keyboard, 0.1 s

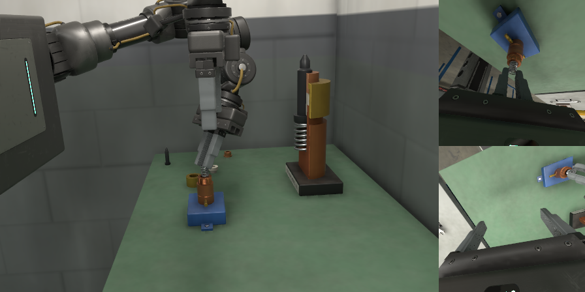R -17 125 613, 0 100 0, 6 0 100, 110. L -45 274 821, -37 86 -35, 69 0 -72, 15. Base. Camera 1246, -1 28 96, 100 5 0

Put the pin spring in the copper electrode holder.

L> f1 s1 e3 x15
